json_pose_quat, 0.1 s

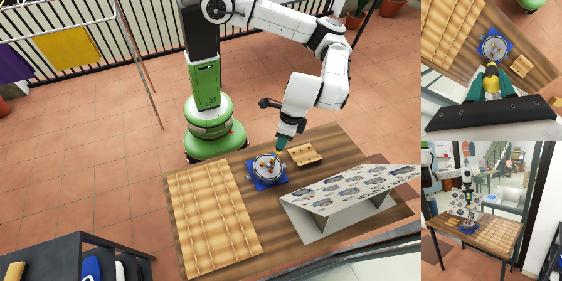R 750 76 284, 0 0 -100, -76 65 0, 31. Base. Camera 1072 -222 884, -55 10 -83, 28 96 -7
{"arm": {"position": [0.750, 0.076, 0.284], "rotation": [0.001, 0.416, -0.909, 0.001], "gripper": 0.031}, "base": [0.000, 0.000, 0.000]}

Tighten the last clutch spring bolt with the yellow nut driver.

{"arm": {"position": [0.750, 0.076, 0.281], "gripper": 0.000}}
